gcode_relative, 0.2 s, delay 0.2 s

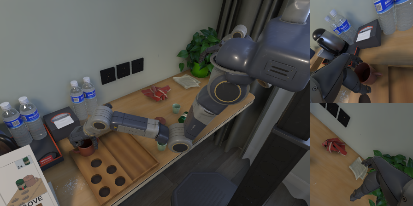R 394 -294 983, 0 0 -100, 100 0 0, 96, tips 15 -12 123, 21 106 124, 4 106 125, -13 107 122, -28 104 102. L 499 483 812, 3 -3 -100, -87 -49 -1, 81, tips 15 1 125, 24 -96 126, 6 -95 125, -10 -42 58, -22 -41 53. Base. Camera -76 690 1472, 53 -59 -61, -72 -69 4

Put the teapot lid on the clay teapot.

T2 G91 G1 X-0.1 Y-0.4 Z8.3 A0.0 B0.0 C0.0 S84.1
T2 M100 (ring) 0.1 0.3 1.9
T2 M100 (little) -0.8 0.3 1.1
